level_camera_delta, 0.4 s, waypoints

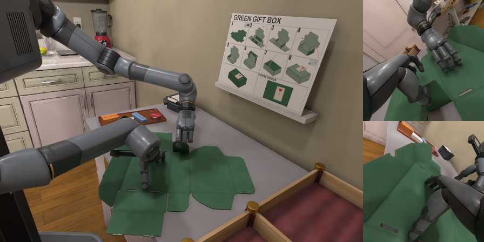R -88 520 622, 3 100 2, 8 -2 100, 96, tips 17 -27 116, 31 119 115, 6 119 117, -19 120 113. L 19 464 722, -2 97 -23, 0 23 97, 27, tips 18 -16 108, 27 -77 109, 6 -44 75, -13 -40 67. Base. Camera 529, 2 45 89, 100 -4 0

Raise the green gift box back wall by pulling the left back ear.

R498510496499500501499t501499500i500500500m500497501r500500500 L513468558527502504499t500500499i500500500m500500500r500500499 B500500500
